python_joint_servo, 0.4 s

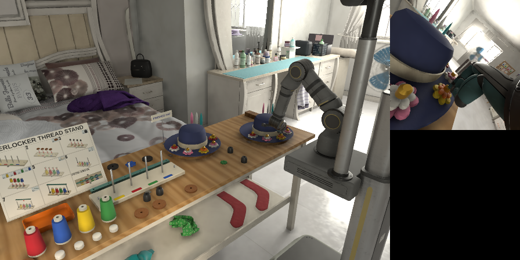R joints -4 40 -6 124 82 -52 -12, 439 -161 68, 18 -34 -92, 22 -90 38, 0, tips 18 37 67, 15 41 105, 5 37 62. Torso joints 550. Base. Camera -484 1195 784, 72 -56 -40, -62 -78 -2
arm.servo_j([-0.078, 0.698, -0.098, 2.172, 1.429, -0.908, -0.208])
arm.gripper.move(0.000)
arm.move_thumb(0.018, 0.037, 0.067)
arm.move_index(0.015, 0.041, 0.105)
arm.move_middle(0.005, 0.037, 0.062)
torso.move(0.550)
base.move(0.000, 0.000, 0.000)

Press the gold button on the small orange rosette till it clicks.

arm.servo_j([-0.076, 0.744, -0.097, 2.150, 1.415, -0.903, -0.183])
arm.move_thumb(0.018, 0.038, 0.068)
arm.move_index(0.015, 0.039, 0.105)
